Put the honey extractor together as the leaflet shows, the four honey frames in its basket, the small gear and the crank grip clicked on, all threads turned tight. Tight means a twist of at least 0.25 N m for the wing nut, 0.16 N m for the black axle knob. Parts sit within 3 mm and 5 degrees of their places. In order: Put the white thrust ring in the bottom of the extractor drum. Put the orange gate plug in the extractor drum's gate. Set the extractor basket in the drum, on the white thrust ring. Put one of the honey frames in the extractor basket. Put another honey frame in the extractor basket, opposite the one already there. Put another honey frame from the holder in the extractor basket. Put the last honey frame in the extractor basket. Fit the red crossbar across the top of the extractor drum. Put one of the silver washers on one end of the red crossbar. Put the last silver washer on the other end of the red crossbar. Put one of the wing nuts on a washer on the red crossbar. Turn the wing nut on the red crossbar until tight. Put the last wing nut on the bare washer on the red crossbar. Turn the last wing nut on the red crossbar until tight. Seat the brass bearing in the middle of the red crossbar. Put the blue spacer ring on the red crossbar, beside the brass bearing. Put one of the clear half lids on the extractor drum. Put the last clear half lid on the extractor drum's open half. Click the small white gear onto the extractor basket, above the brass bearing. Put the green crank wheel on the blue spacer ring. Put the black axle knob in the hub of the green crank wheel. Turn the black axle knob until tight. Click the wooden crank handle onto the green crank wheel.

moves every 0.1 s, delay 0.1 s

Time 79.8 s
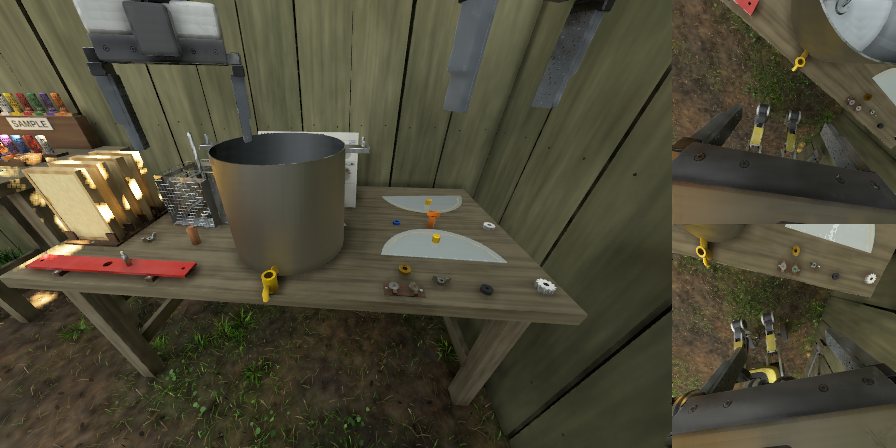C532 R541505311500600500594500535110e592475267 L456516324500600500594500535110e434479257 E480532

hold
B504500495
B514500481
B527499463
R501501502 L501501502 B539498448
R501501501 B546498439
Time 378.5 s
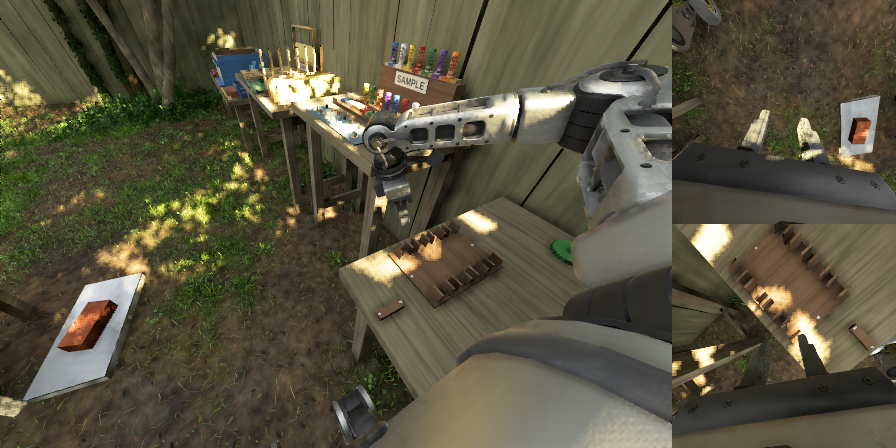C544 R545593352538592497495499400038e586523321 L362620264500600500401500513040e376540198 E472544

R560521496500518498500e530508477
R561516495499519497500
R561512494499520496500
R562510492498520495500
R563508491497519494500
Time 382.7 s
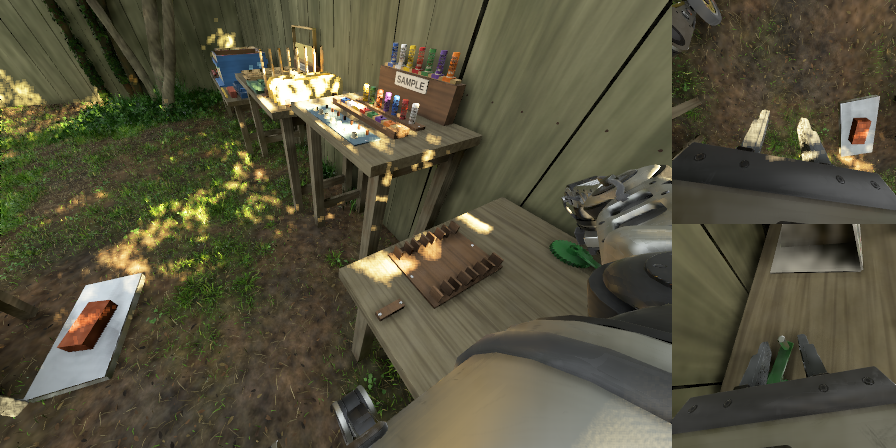C544 R673615329551571451431500428038e601546307 L362620264500600500401500513040e376540198 E472544

hold
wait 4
R501499500
hold
hold
hold
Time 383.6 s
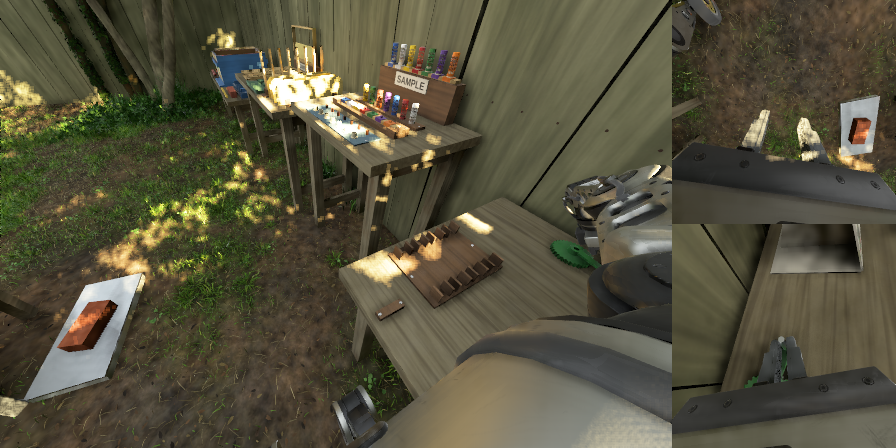C544 R673615329551571451431500428009e601546307 L362620264500600500401500513040e376540198 E472544

R500497501 L500498500
R500491501e502491498 L500492500e500493500
R500483500e503482497 L500484500e500485499
R500476499e504474497 L500477500e500479499
R500472500e505469497 L500473500e500476499
R500475501e503474498 L500477500e500478499
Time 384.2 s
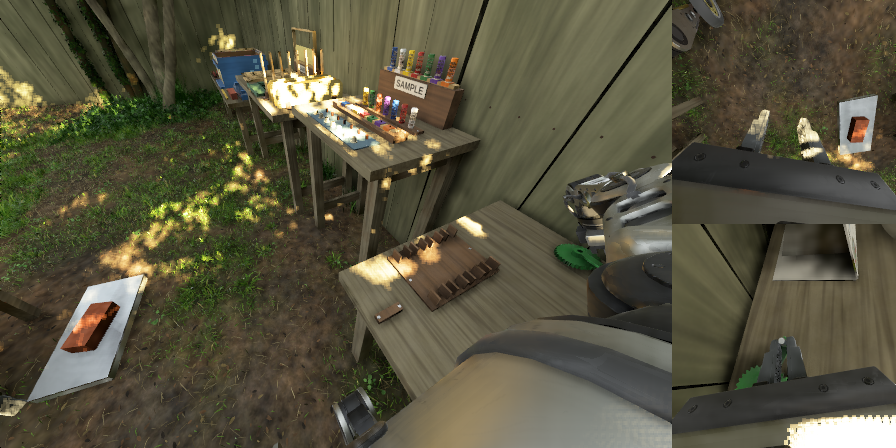C544 R673614329551571451431500428009e602545306 L362619264500600500401500513040e376540198 E472544

R500480500e501479499 L500481500e500481500
R500480500e500480500 L500481500e500480500
R500481501e499480501 L500481500e500479501
R500485501e497487502 L500486500e500483501
Re495497502 Le500490502
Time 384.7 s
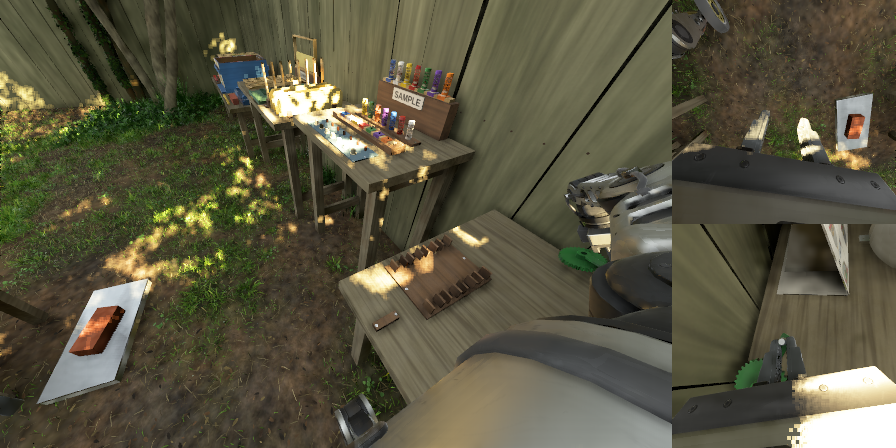C544 R673613329551571451431500428009e603544306 L362618264500600500401500513040e376539198 E472544

hold
hold
hold
hold
R499505493501501499500
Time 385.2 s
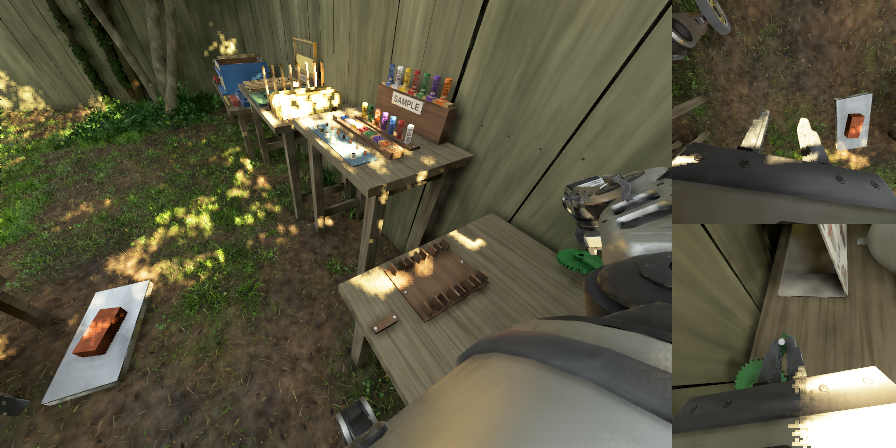C544 R673615329551571451431500428009e601547307 L362621264500600500401500514040e376540198 E472544

R497511483501503499500
R493513466501511500500
R488512452501518501500
R484510443501523500500
R482508442500524500500
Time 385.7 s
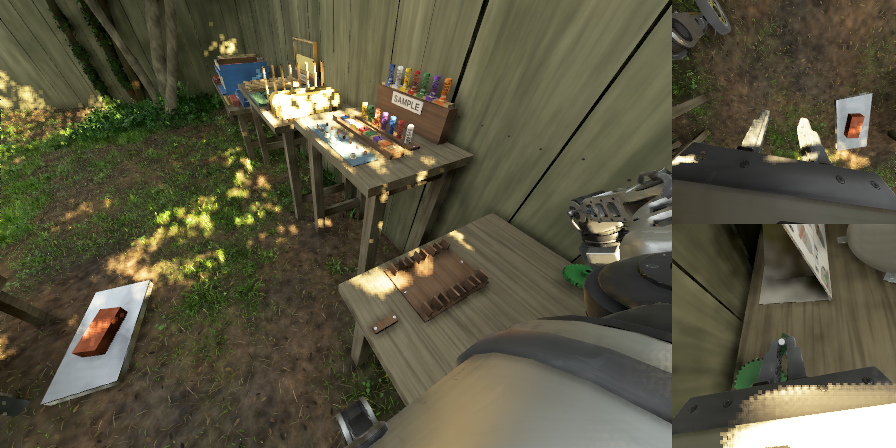C544 R670620316544571444421501439009e608541301 L362620264500600500401500513040e376540198 E472544

R485509445500522500500
R490511452501519500500
R495514469501512500500
R499515486500505500500
R500510497
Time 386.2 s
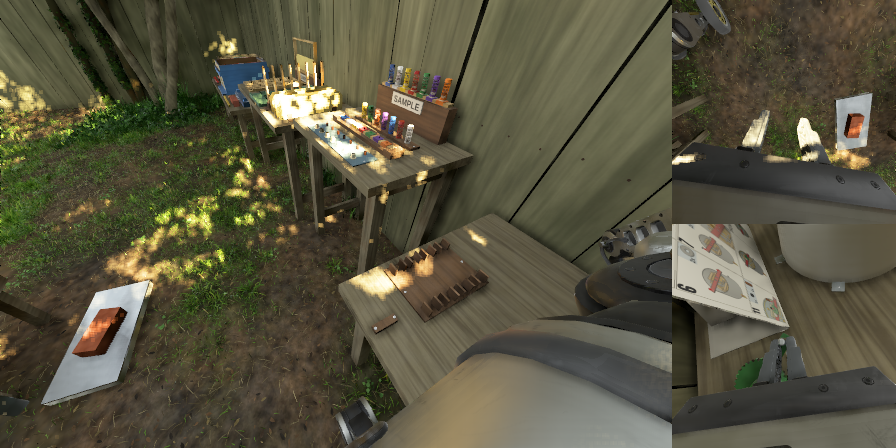C544 R664627289521571433404501470009e612536294 L362620264500600500401500513040e376540198 E472544

R500504500500500500500
hold
hold
R497502507
R495505514
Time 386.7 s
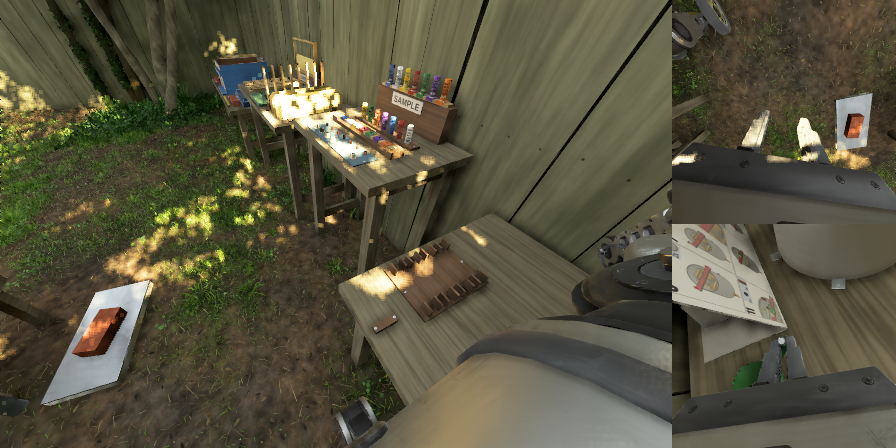C544 R664629288521571433404501471009e612539296 L362621264500600500401500513040e376540198 E472544

R493507519499501500500
R493506521
R493506521
R494507518
R496508512
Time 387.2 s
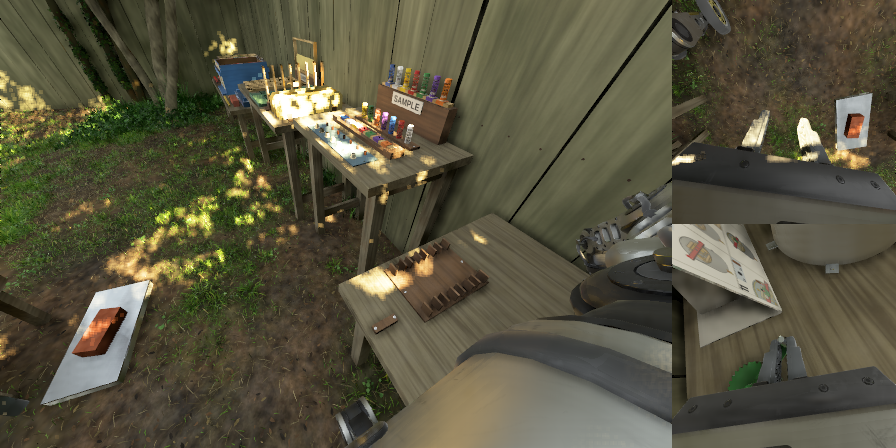C544 R661632298520571432404501473009e607547300 L362620264500600500401500513040e376540198 E472544

R498508506500500500500
R500505502
hold
hold
R500501500499500500529
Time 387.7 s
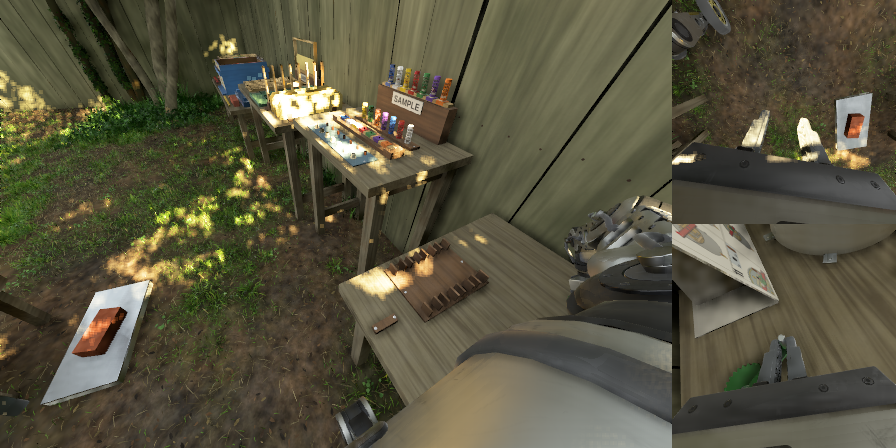C544 R659635301520571432404500473009e603554302 L362621264500600500401500513040e376540198 E472544

hold
hold
R501499500
hold
hold
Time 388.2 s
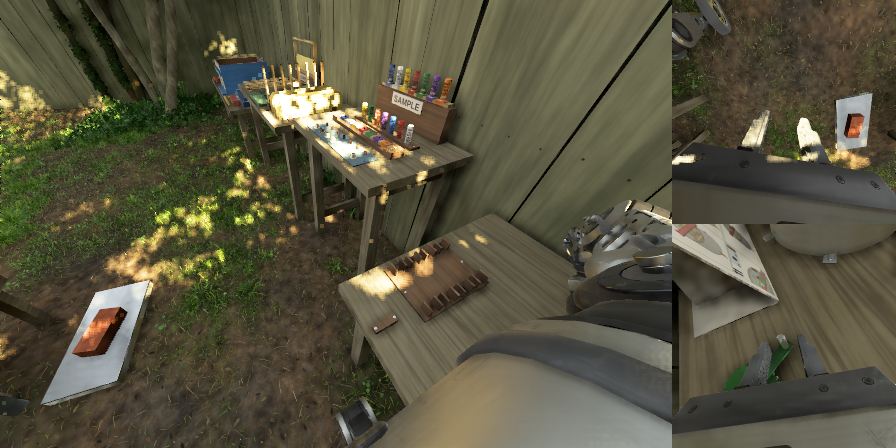C544 R659635301520570431404500473038e603556301 L362620264500600500401500513040e376540198 E472544

R500498500
R500489500
R500479500
R499470500501500501500
R499467503503502501500
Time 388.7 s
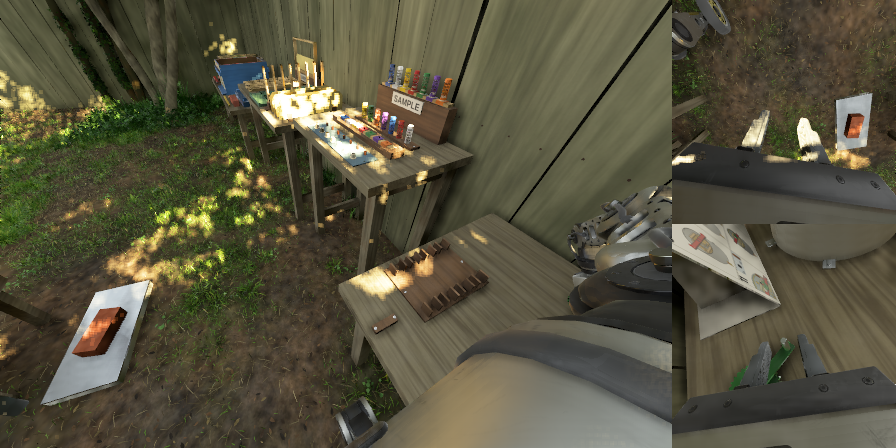C544 R660632301520570431404500473038e605548301 L362620264500600500401500513040e376540198 E472544

R497476513508509502500
R494489524515517503500
R491498533521523502500
R491500538525527500500
R492500541526528498500
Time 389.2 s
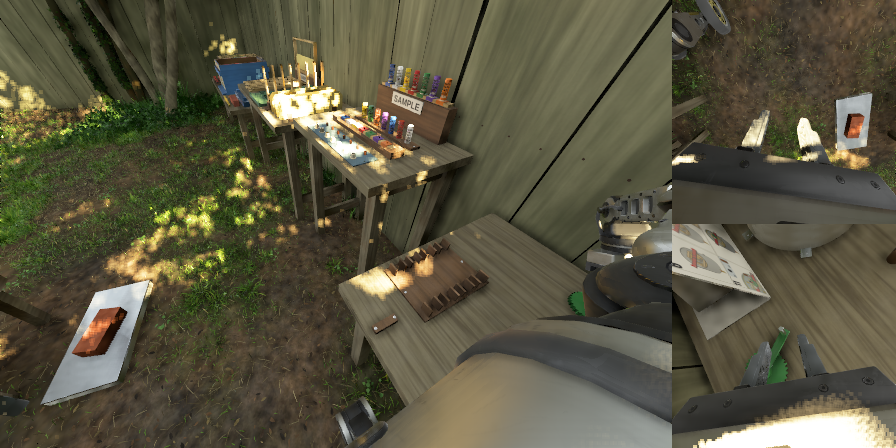C544 R657621310503584445400500494038e610538297 L362620264500600500401500513040e376540198 E472544

R494499543526528495500
R495499544525527493500
R496499542523525491500
R496499536517518493500
R497498528510511496500
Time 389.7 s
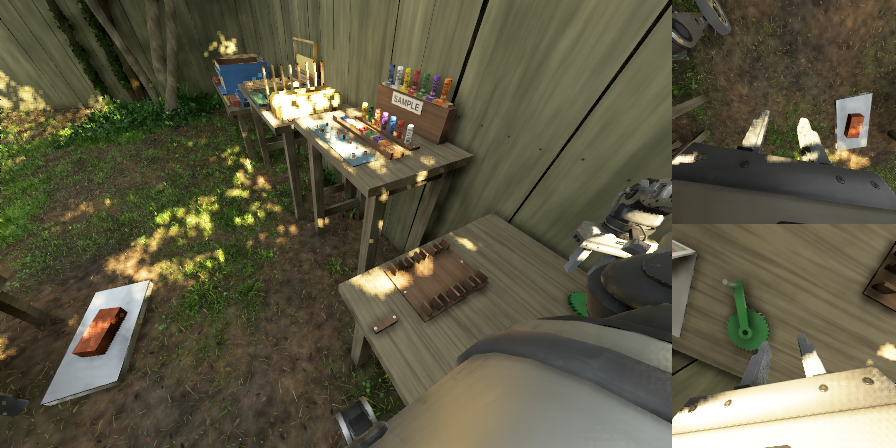C544 R654620333496599490410501544038e615531291 L362620264500600500401500513040e376540198 E472544

R499499516504505498500
hold
hold
hold
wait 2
R500501499
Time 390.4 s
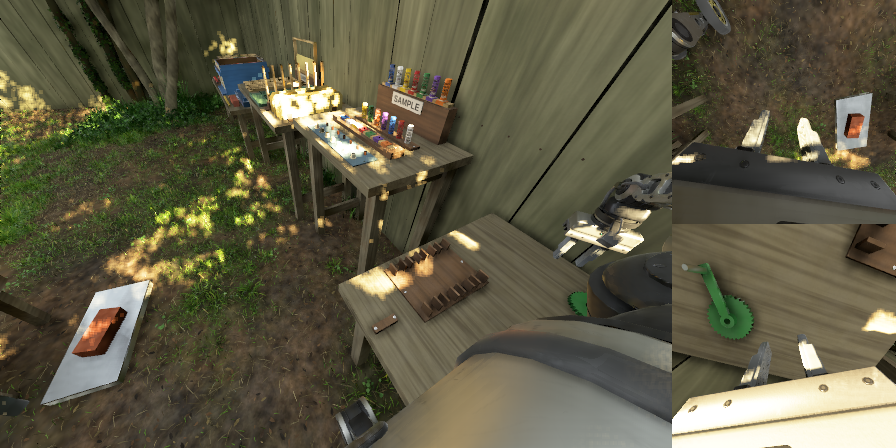C544 R653620341500600499415500553038e615530291 L362620264500600500401500513040e376540198 E472544

hold
hold
hold
B496500500
B484500500
R500500499 B468500499
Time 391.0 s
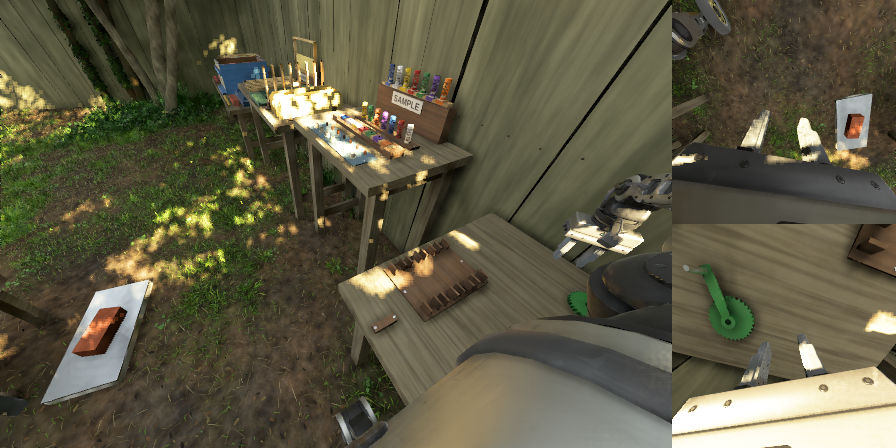C544 R653620340500600499415500553038e615530291 L362621264500600499401500513040e376540198 E472544

B455500499
B450500499
B452500500
B462500500
B477500500
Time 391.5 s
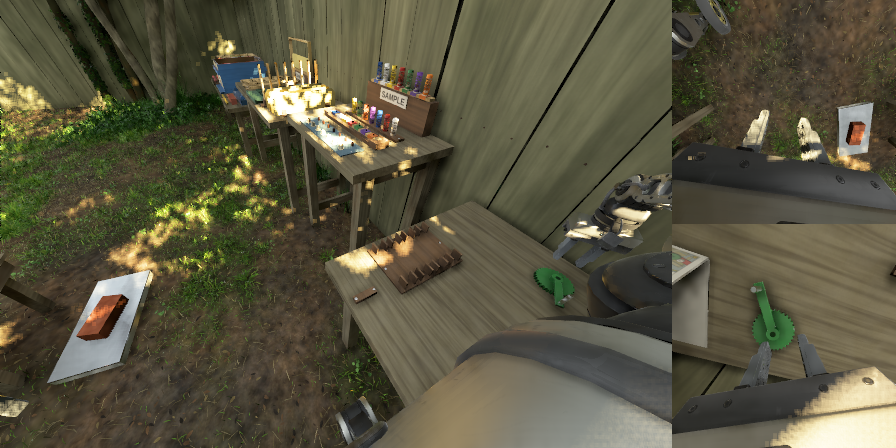C544 R653620340500600499415500553038e615530291 L362620264500600500401500513040e376540198 E472544

hold
hold
hold
hold
hold
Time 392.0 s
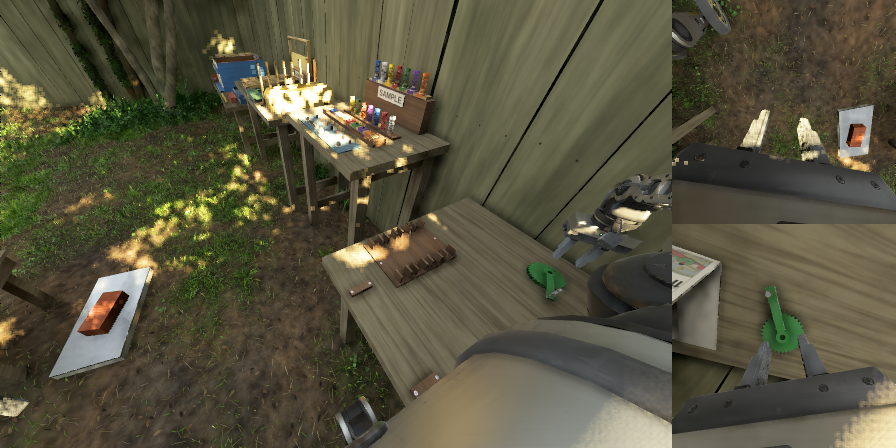C544 R653620340500600499415500553038e615530290 L362620264500600500401500513040e376540198 E472544

hold
R501507499
R502515499
R502523499
R503527498
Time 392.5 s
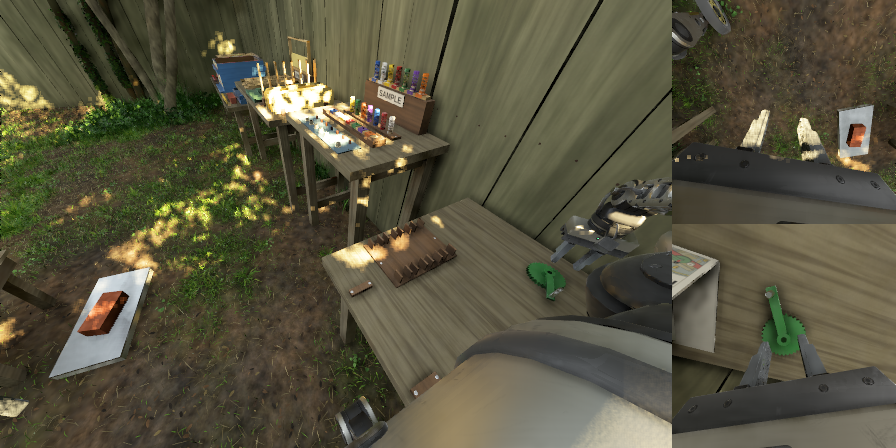C544 R653624340499600499415500553038e614532292 L362620264500600500401500513040e376540198 E472544

R503528497501500499500
R503527498
R502523498
R501520499
R501516500500501500500
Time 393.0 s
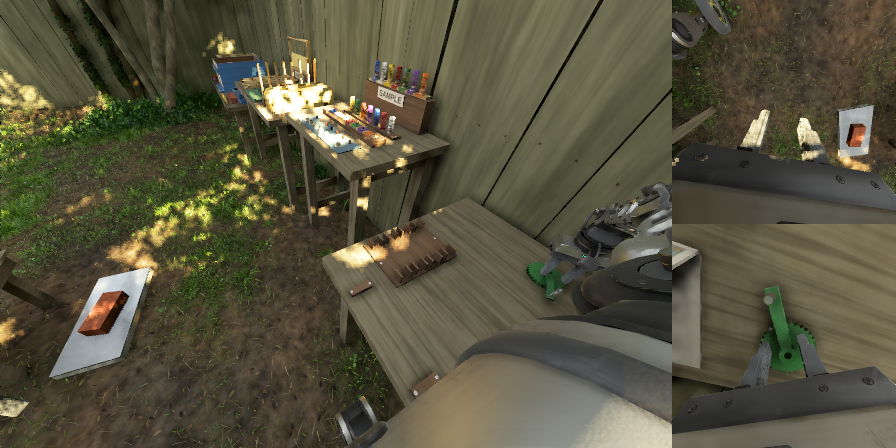C544 R654638339500600500415500553038e608543299 L362620264500600500401500513040e376540198 E472544

R500514501
R500508500500500500500
R499503500
hold
R500500500500500500462
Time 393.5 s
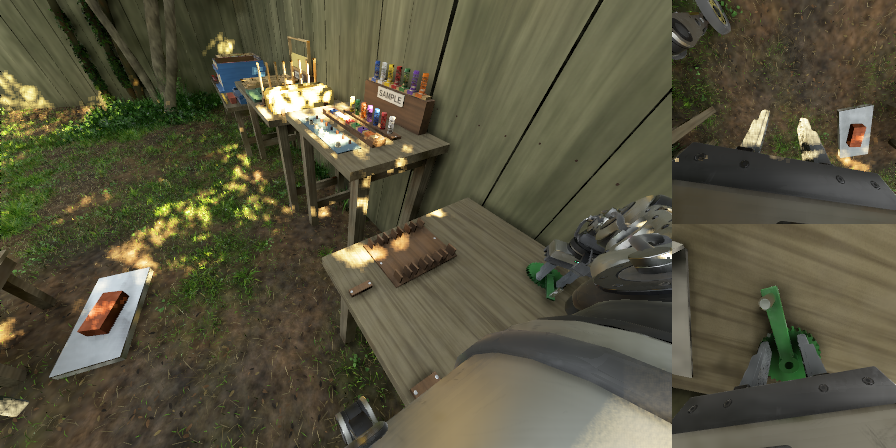C544 R654643339500600500415500553038e605553300 L362620264500600500401500513040e376540198 E472544

hold
hold
hold
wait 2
R500490501
R499479500
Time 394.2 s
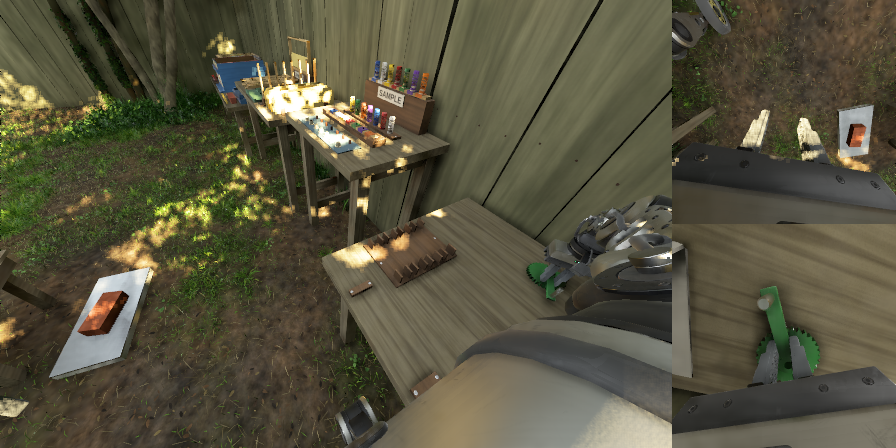C544 R654643339500600500415500553017e605553300 L362620264500600500401500513040e376540198 E472544

R492473500500496500500
R480474501500491501500
R465477503500485501500
R453478505500479500500
R444479506501474500500e510475476
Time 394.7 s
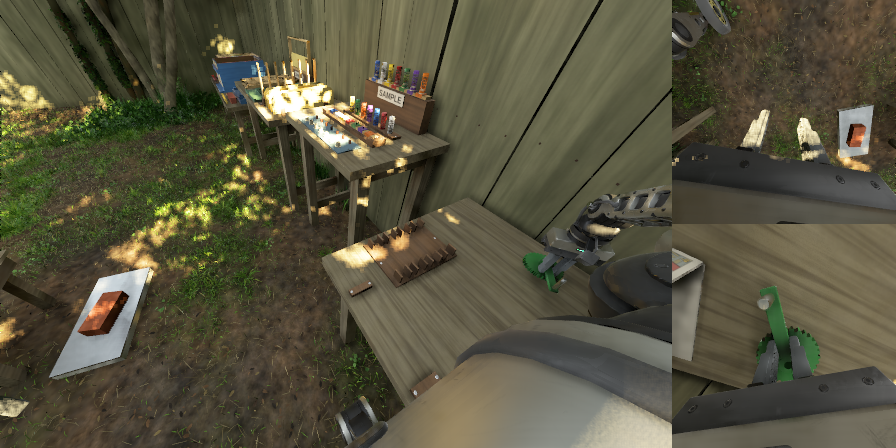C544 R643630340499600499408500539017e614533293 L362620264500600500401500513040e376540198 E472544

R439479504500472500500
R437481502499471500500
R436481502500471500500
R437480501500471501500
R437479499499471501500
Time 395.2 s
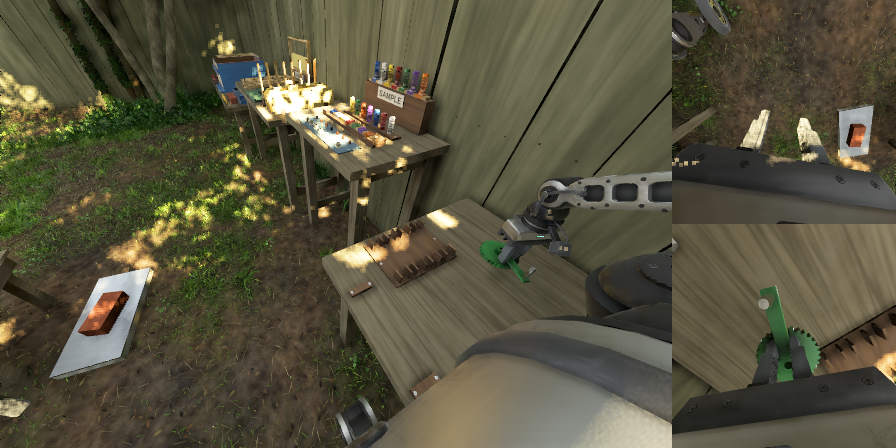C544 R611620342501600500401501487017e617523284 L362621264500600500401500513040e376540198 E472544

R437478498499470500500
R437477497500470500500
R438476497500471501500
R438476496500471501500
R438475495500471500500
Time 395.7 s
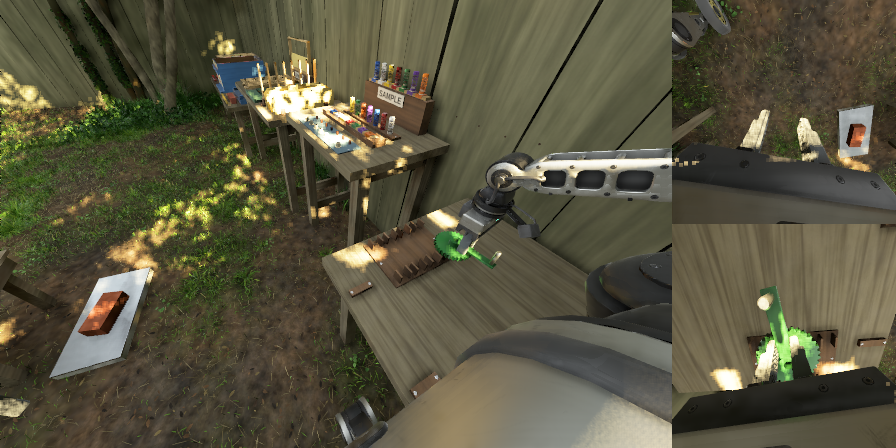C544 R577608340501600499422500437017e616524286 L362621264500600500401500513040e376540198 E472544

R439475495500471500500
R439475495500471501500
R439475494499471501500
R439475494500471500500
R438476495500471501500e464516541
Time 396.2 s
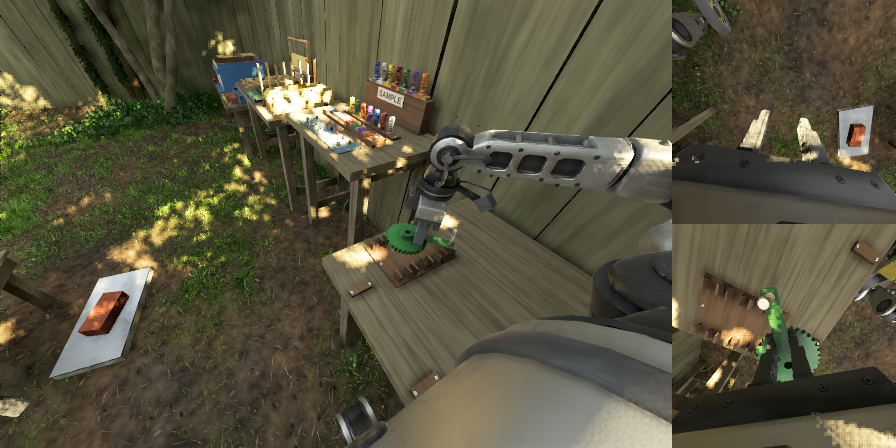C544 R544594337501600500467500406017e609533301 L362621264500600500401500513040e376540198 E472544

R438476496500471501500
R438476496500471500500
R438478495500472500500
R437478496500473501500
R437477496500474501500e441493526
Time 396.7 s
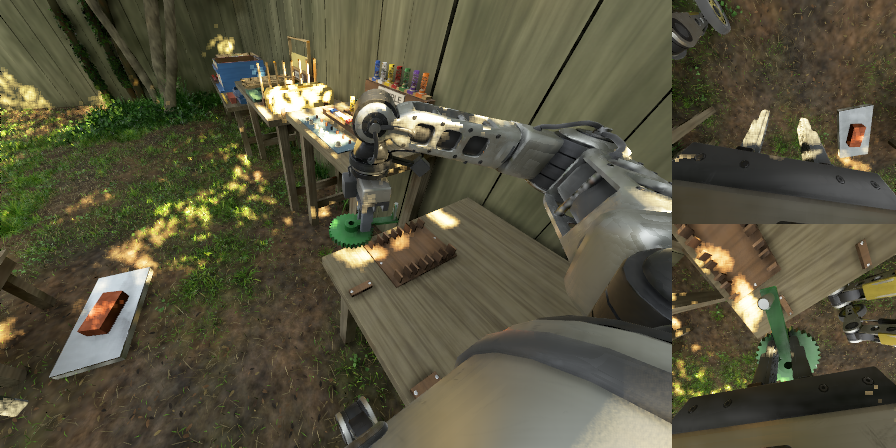C544 R511582335501600500520500402017e584540322 L362620264500600500401500513040e376540198 E472544

R437477496500476501500e440480521
R438477496500478501500e441476514
R438477497500481501500e442473508 Le500498500
R439476497500485501500e442473502
R442477497500489501500
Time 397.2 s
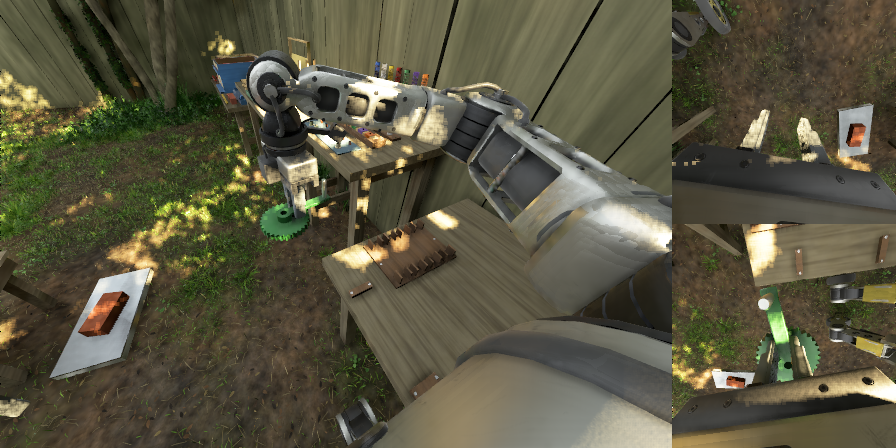C544 R478570333501600500557500418017e551530332 L362621264500600500401500514040e376539198 E472544

R451478498500493501500
R465485499500497501500
R480491500e481490495
R492496500e494493498
Re500498500
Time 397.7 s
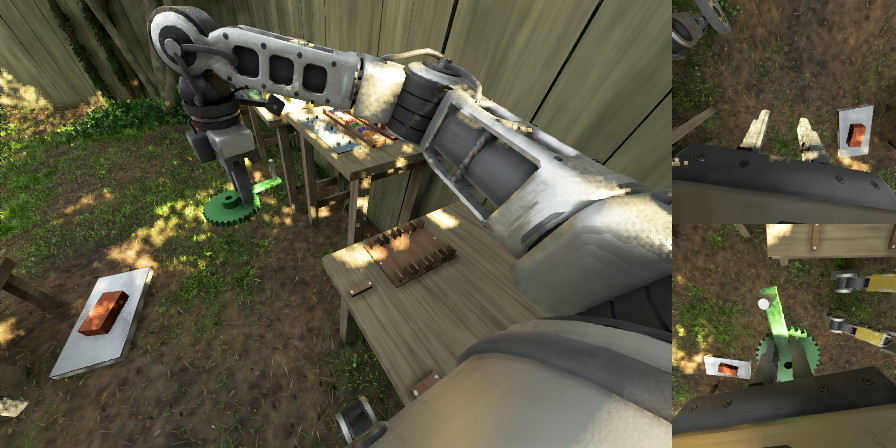C544 R458562332500600500565500424017e529522329 L362621264500600500401500513040e376540198 E472544

hold
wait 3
R501499501
hold
hold
hold
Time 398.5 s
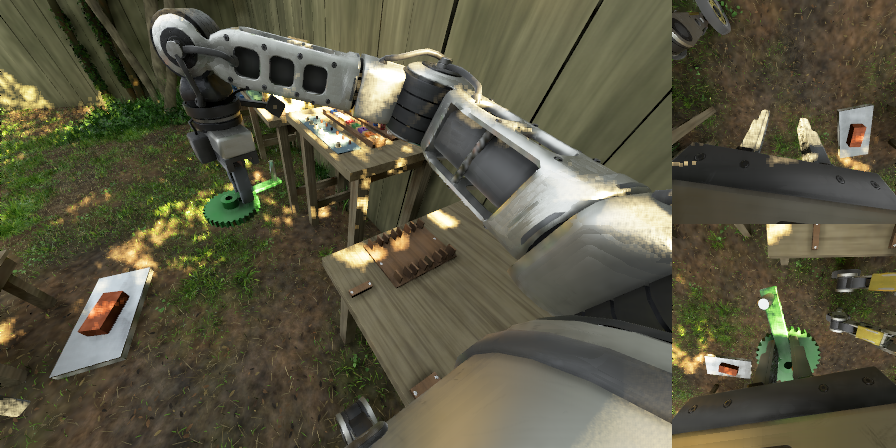C544 R458562332500600500564500423017e529522329 L362621264500600500401500513040e376540198 E472544

R500498500 L500499500
R500493500e499493499 L500495500e501497499
R499486500e499484499 L500487500e500489499
R500478499e499479499 L500479499e500482499
R500474500e499478499 L500474500e500479498
R500478500e499481500 L500479500e500481500
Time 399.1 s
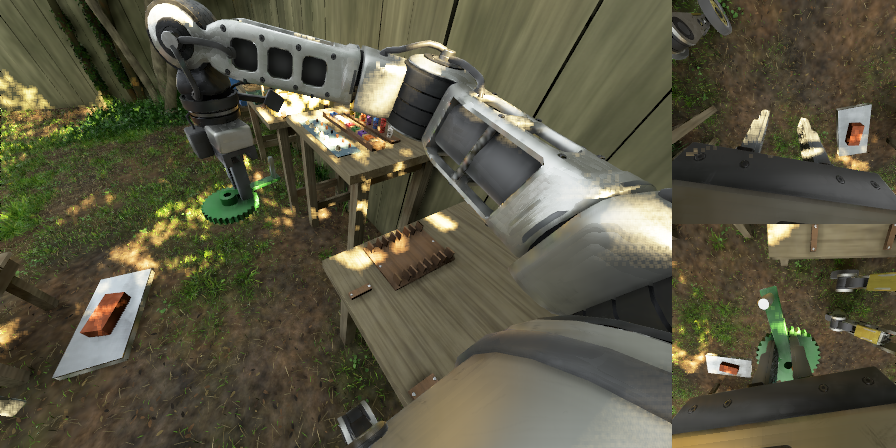C544 R458560332500600500564500423017e529522329 L362619264500600500401500513040e376540198 E472544

R500480500e499481500 L500481500e500481500
R500482500e500481500 L500483500e500482501
R500481500e500481500 L501482500e500482500
R500482500e500482500 L501483500e500482501
R500487500e501484501 L500487501e500483502
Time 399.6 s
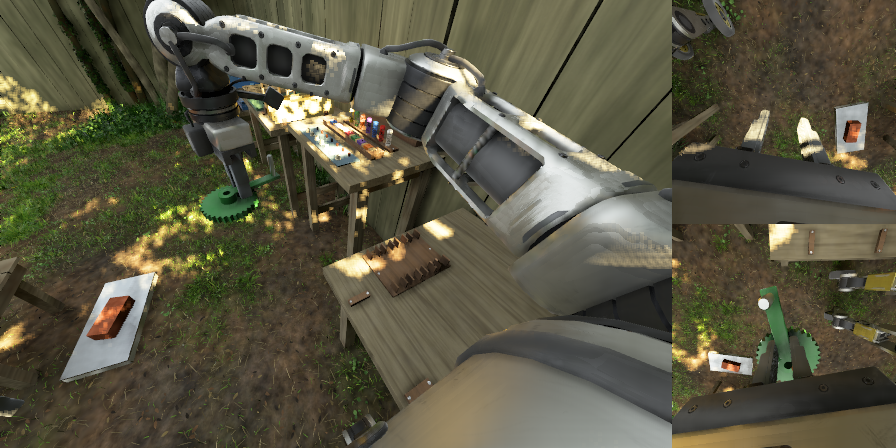C544 R458559332500600500564500423017e528521329 L362619264500600500401500513040e376540198 E472544

Le500489503
hold
hold
hold
hold
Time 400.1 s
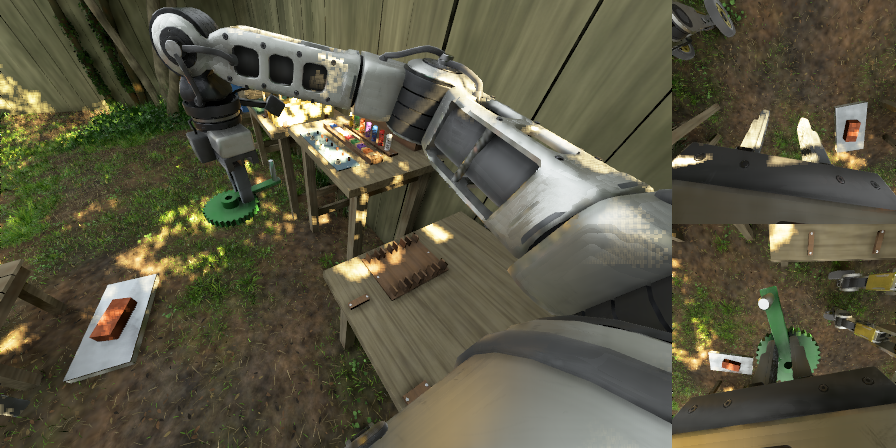C544 R458562332500600500564500423017e529522329 L362621264500600500401500514040e376540199 E472544

B502500501
B512500506
B526500514
L499501501 B541501523
R498500502 B551501529
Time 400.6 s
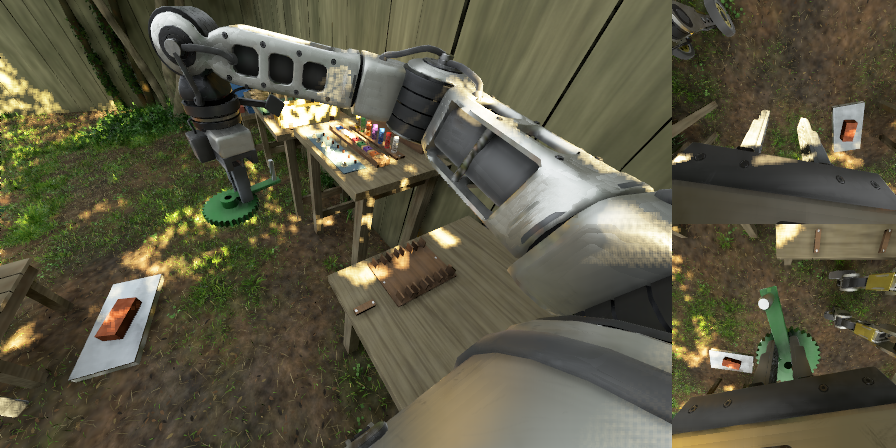C544 R458561332500600500564501424017e530521327 L362620264500600500401500513040e377540198 E472544

L499501499 B556502531
B554502530
B547501526
B534500520
L501498500 B518500511
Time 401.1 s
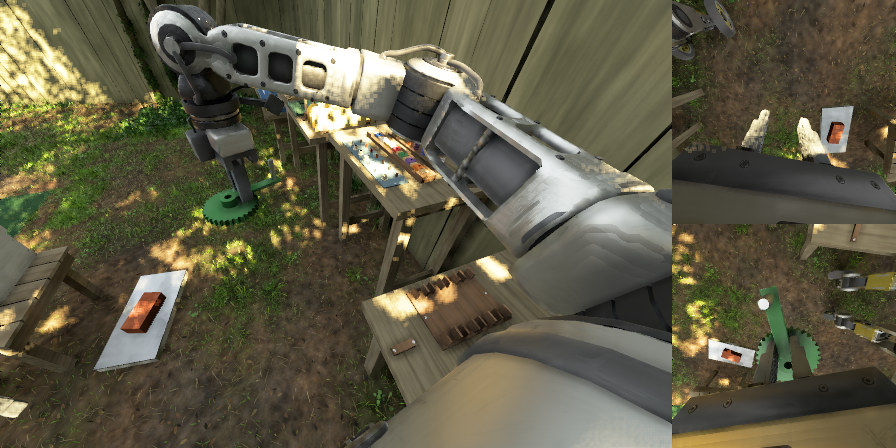C544 R458562332500600500564500423017e531521326 L362621264500600499401500513040e378539197 E472544

R502498498 B503500501
B493500491
B485501482
B479501473
R501499499 L501500500 B473501464
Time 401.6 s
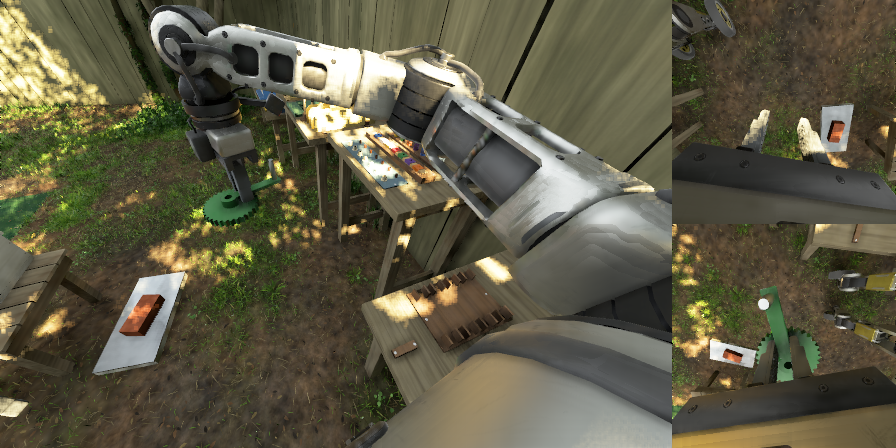C544 R458562332500600500564500423017e527521330 L362621264500600499401500513040e376540198 E472544

R502498499 B468501456
L501500501 B462502448
B456502441
L500499500 B451503435
B448503430
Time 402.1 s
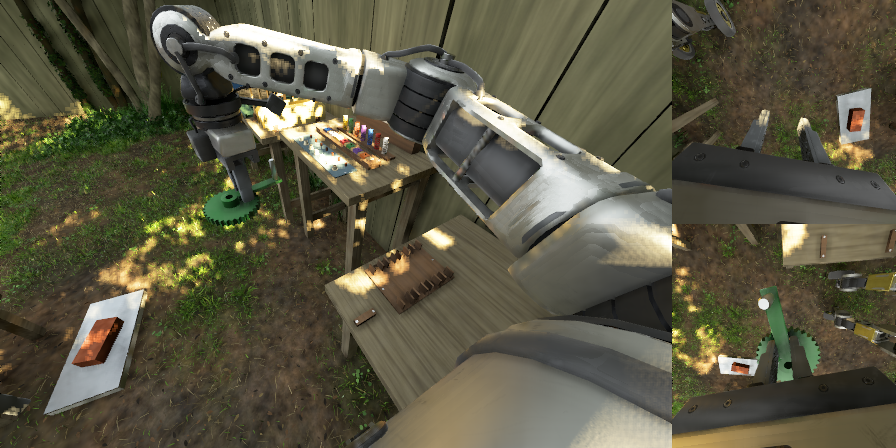C544 R458562332500600500564500423017e525521332 L362621264500600499401500514040e376540198 E472544

R501499500 B445504426
L500500500 B442504422
B440505419
B439505418
L500500500 B438505418
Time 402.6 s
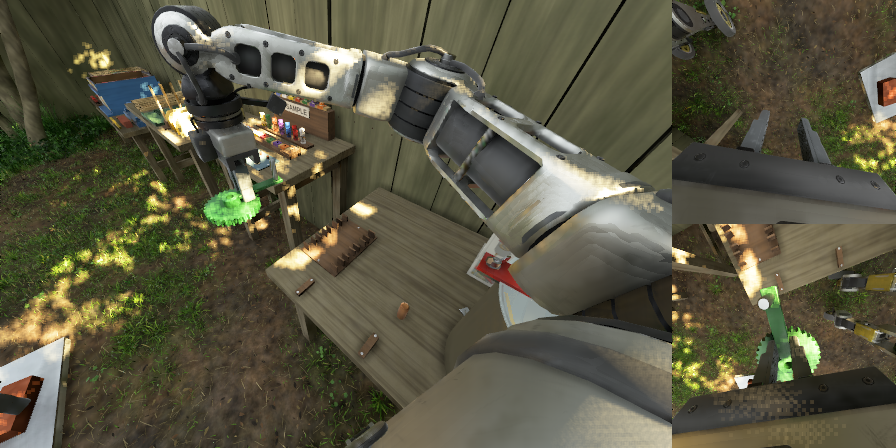C544 R459562332500600500564500423017e524521333 L362620265500600499401500513040e375540198 E472544

B439504419
B441504420
B443504423
B446504427
B449503432
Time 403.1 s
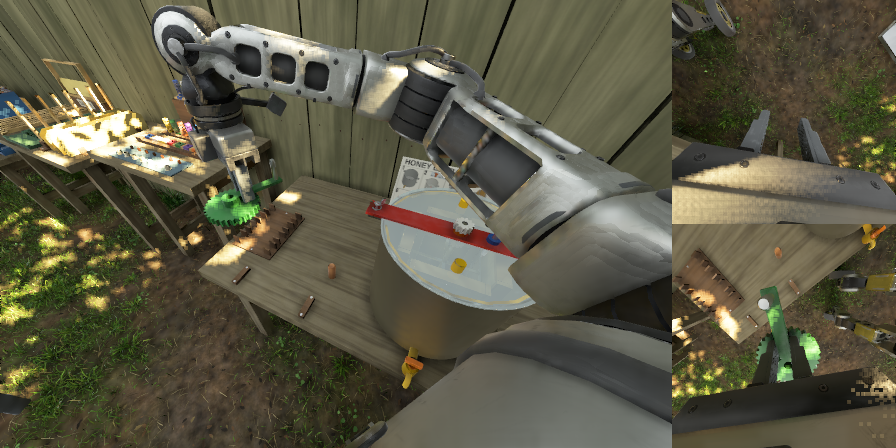C544 R459562332500600500564500423017e529521329 L362620265500600499401500513040e376540199 E472544

B454503438
R499499500 B459502445
L499501499 B464502452
B470501460
R499499500 B477501469
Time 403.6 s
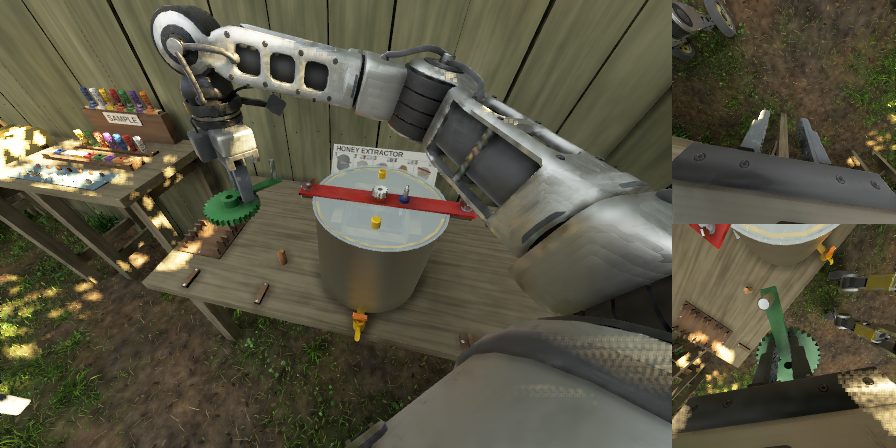C544 R458562332500600500564500423017e527521331 L362620265500600499401500513040e376540198 E472544

B484500478
L499501500 B490500487
R499500500 L499500499 B497500494
B503500492
B507500483
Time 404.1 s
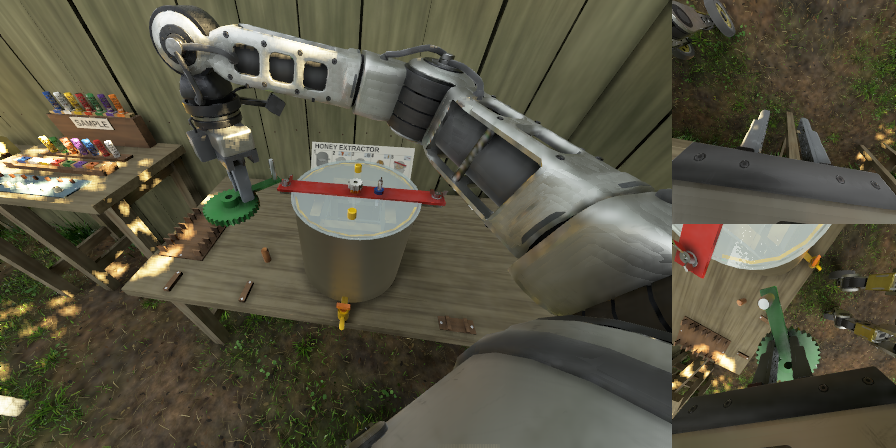C544 R458561332500600500564500424017e529521329 L362620264500600500401500513040e376540198 E472544

B511499470
L501500501 B515499459
R501499501 B519499450
L500500501 B522499441
L500500501 B525499434
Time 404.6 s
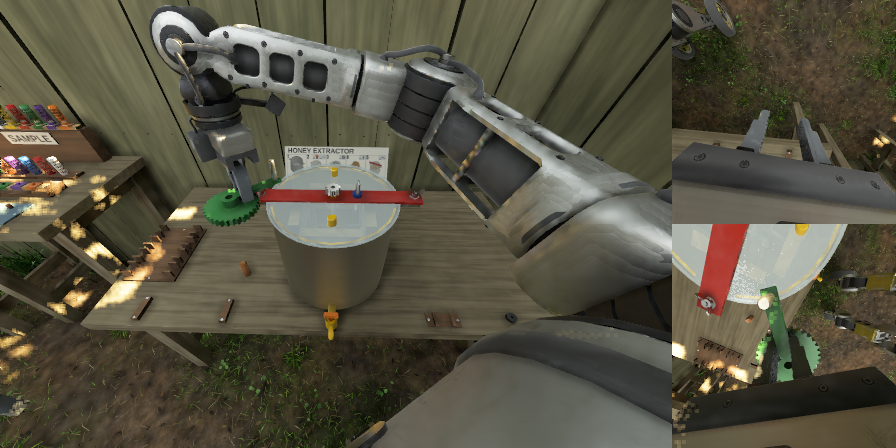C544 R458562332500600500564500423017e529521329 L362621264500600500401500513040e376540199 E472544

R501499500 B527498428
B528498424
B529498422
R501499500 B530498421
L500500500 B530498422
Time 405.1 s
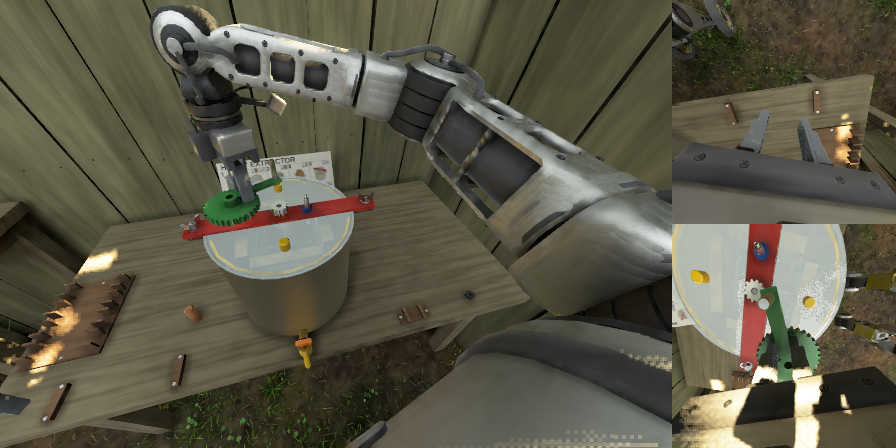C544 R458562332500600500564500423017e529521329 L362621265500600500401500513040e376540199 E472544

B528498425
B527498429
B525498435
B522499442
B518499451
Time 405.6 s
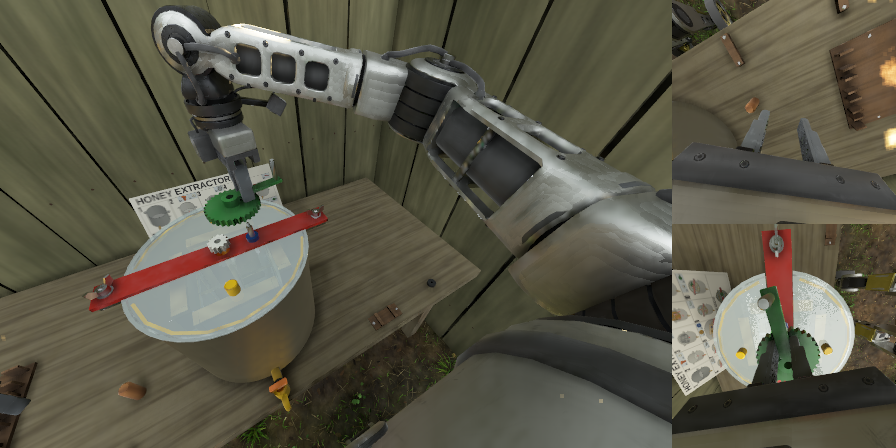C544 R459562332500600500564500423017e528521328 L362621265500600499401500513040e377540195 E472544

B514499460
R499498499 L500499498 B511500471
R499499499 B507500483
R498499498 L499500498 B503500494
hold
